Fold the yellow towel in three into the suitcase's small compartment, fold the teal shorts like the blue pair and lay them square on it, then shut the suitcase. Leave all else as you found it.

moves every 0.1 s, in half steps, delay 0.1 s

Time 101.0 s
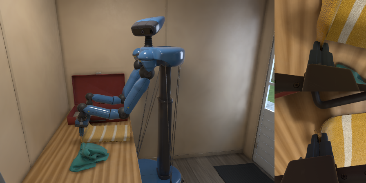C516 R384680639484599498598516505005e467641670 L387682575486599498599514505004e475640578

R533492498499500509500 L534486500499500511500
R534494500498502507500 L534490500499500509500
R536494501498502507500 L536494501499500509500
R536496501501500508500 L537496503499500509500
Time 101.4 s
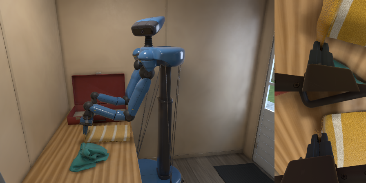C516 R392678639477597497597523504005e476645673 L395679575478598497597522505004e486645578

R536498501501500508500 L538496500499500509500
R538498500498500507500 L538496500500500506500
R538500500499500504500 L539498502500500506500
R536504501 L539502502
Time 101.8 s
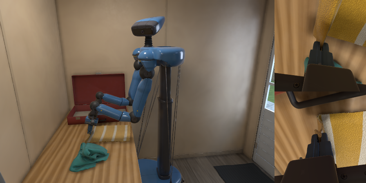C516 R400677639472596497596528504005e485648676 L404678575473596497596527505004e497648579

R534508501501500502500 L536506501
R534512501 L536510501
R536518501 L537516503
R534520501 L537520503
